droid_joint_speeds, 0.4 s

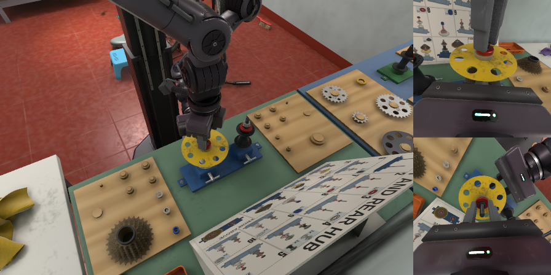R joints 98 9 -130 96 -51 4 -48, 424 -41 163, -1 0 -100, -69 72 0, 26. L joints 6 14 -83 75 61 -6 29, 423 -38 99, 94 -25 -21, -26 -97 0, 24. Torso joints 896. Base. Camera 746 -216 653, -53 30 -80, 49 87 0

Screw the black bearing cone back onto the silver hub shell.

[-0.01, 0.00, -0.01, -0.01, 0.02, -0.02, -1.97, 0.76, 0.00, -0.01, 0.00, -0.02, 0.00, 0.01, 0.01, 1.00, 0.005, 0.000, 0.000, 0.000]
